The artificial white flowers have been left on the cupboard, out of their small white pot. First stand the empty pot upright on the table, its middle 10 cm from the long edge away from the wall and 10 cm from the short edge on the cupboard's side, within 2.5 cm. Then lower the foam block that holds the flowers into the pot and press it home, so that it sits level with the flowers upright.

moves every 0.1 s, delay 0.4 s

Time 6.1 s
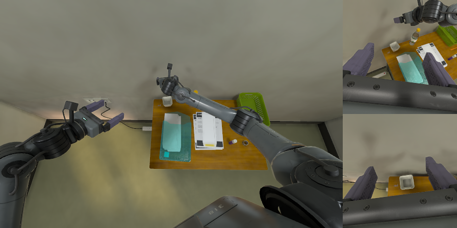C568 R493685380490568572599500514094e574636292 L442632305546553571584500445094e391622190

R500506500e499507499 L500506500e500507499
R500510500e499513499 L500510500e500512500
R500514499e500516500 L501514500e500516500
R500517500e500518500 L501517500e500518500
R500521500e500520500 L500521500e500520499
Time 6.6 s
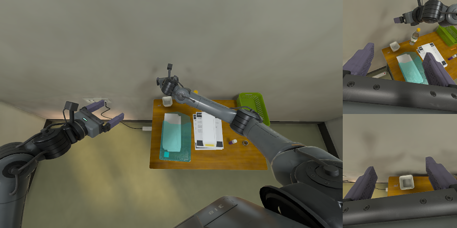C568 R493685380490568573599500514094e574636292 L442633305546553571584500445094e391622190

R500525500e499521500 L500525500e501522498
R500525500e499520500 L500525500e501522497
R500521500e500520500 L500521500e500520498
R500519500e500520500 L499519500e500520499
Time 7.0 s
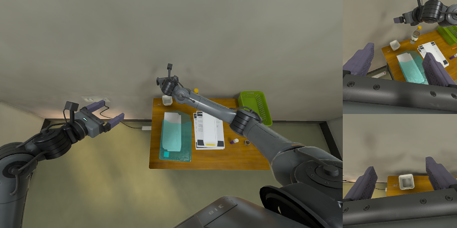C568 R493685380490568572599500514094e574635291 L442632305546553571584500445094e391621190

R500519500e500520500 L500519500e500520500
R500521500e500520500 L500520500e500520499
R500520500e500520500 L500519500e500520500
R500519500e500520500 L500520500e500520499
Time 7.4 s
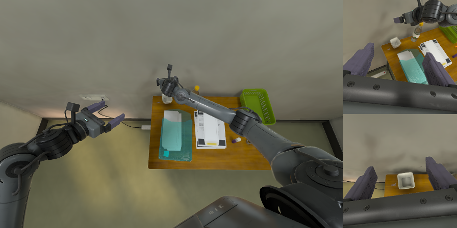C568 R493686380490568572599500514094e574635291 L442634305546553571584500445094e392621189

R500519500e500520500 L500520500e500520499
R500519500e500520500 L500519500e500520500
R500520500e500520500 L500520500e500520500
R500520500e500520500 L500520500e500520499
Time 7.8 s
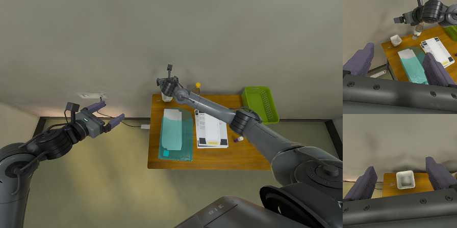C568 R493687380490568572599500514094e573635291 L442634305546553571584500445094e392621189

R500520500e500520500 L500519500e500520499
R500519500e500519501 L500518500e499519500
R500520500e500520501 L500520500e500520499
R500519500e500520500 L500520500e500520500
